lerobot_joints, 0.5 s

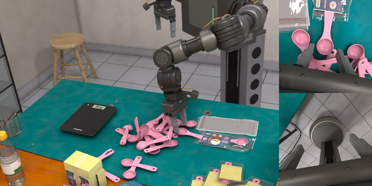R joints 128 8 -86 131 -70 34 -140, 313 -44 243, 0 0 -100, 0 -100 0, 110. L joints 107 36 -124 92 -75 11 78, 538 376 40, -7 16 -98, 90 43 0, 53. Torso joints 596. Camera 1261 1469 962, -40 -77 -50, -86 50 -9
{"right_j1.pos": 128.0, "right_j2.pos": 8.4, "right_j3.pos": -86.0, "right_j4.pos": 131.1, "right_j5.pos": -69.6, "right_j6.pos": 33.6, "right_j7.pos": -139.7, "right_grip.pos": 100, "left_j1.pos": 106.8, "left_j2.pos": 36.0, "left_j3.pos": -124.4, "left_j4.pos": 91.6, "left_j5.pos": -75.4, "left_j6.pos": 10.7, "left_j7.pos": 78.0, "left_grip.pos": 48, "t1.pos": 595.5}

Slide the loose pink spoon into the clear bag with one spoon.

{"right_j1.pos": 128.0, "right_j2.pos": 8.5, "right_j3.pos": -86.0, "right_j4.pos": 131.1, "right_j5.pos": -69.5, "right_j6.pos": 33.6, "right_j7.pos": -139.7, "right_grip.pos": 100, "left_j1.pos": 104.7, "left_j2.pos": 36.1, "left_j3.pos": -124.5, "left_j4.pos": 91.2, "left_j5.pos": -74.1, "left_j6.pos": 9.1, "left_j7.pos": 78.1, "left_grip.pos": 48, "t1.pos": 595.5}
